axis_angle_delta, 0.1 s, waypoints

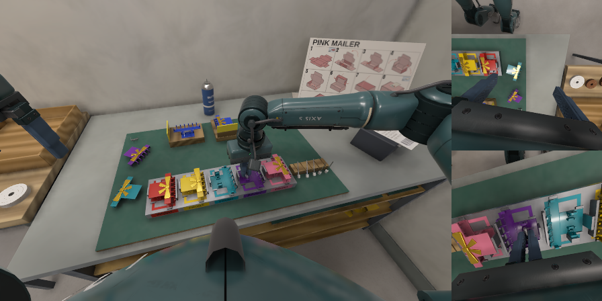R 425 -63 892, 0 0 -100, -23 97 0, 7. L 309 342 1105, 0 0 -100, 0 100 0, 110. Base. Head 0 46. Camera 110 0 1308, 70 0 -72, 0 -100 0

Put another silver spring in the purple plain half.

right position: -0.1 -0.1 0.0; gripper: 1.2
base: 0.0 0.0 0.0
head: 1.0 0.1
